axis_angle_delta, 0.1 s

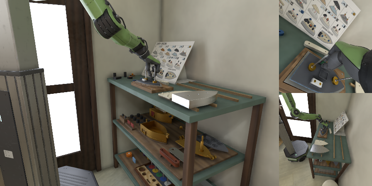R 434 -460 859, 1 -5 -100, 71 -70 5, 0, tips 15 38 124, 16 56 126, 6 45 64, -10 42 57. Base. Camera -637 -701 1050, 92 28 -26, 29 -96 -1

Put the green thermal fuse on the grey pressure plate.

position: 0.0 0.0 -0.3; rotation: 0.42 0.89 0.17 0.2; thumb: 0.2 0.9 -0.3; index: 0.1 -0.9 -0.3; middle: 0.0 0.0 0.0; ring: 0.0 -0.1 0.0
base: 0.0 0.0 0.0
